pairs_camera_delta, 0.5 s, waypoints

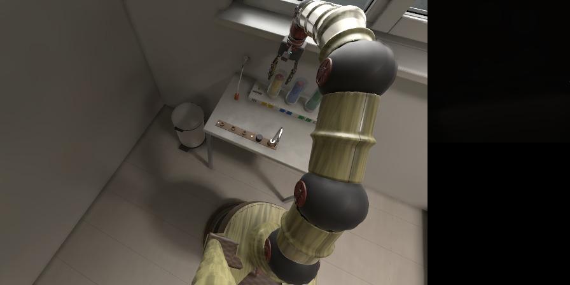R 311 -309 837, 0 43 90, 86 46 -22, 67. Base. Camera 1504, 0 -43 -90

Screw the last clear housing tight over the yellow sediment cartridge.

position x=+0 y=-1 z=-2 rotation rx=-0.2 ry=-27.4 rz=-58.0 | base forward=+0 left=+0 turn_left=+0.0
